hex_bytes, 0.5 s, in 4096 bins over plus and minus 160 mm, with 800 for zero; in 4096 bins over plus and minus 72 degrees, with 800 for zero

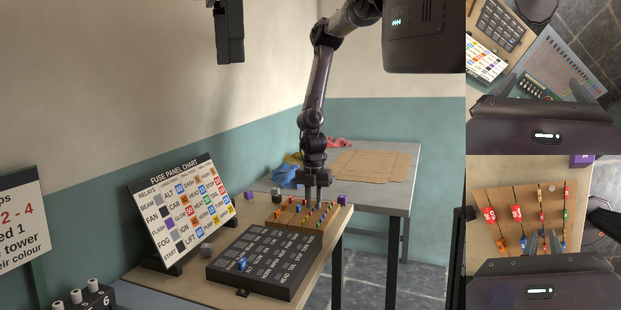R 243 455 1122, 0 100 0, 88 0 -47, 23. L -4 -18 536, 0 100 0, 16 0 -99, 110. Base. Camera 498, -1 24 97, 100 5 0

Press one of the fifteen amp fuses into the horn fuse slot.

80C7F88557FB7FF800FFF800800800800800800000800800800
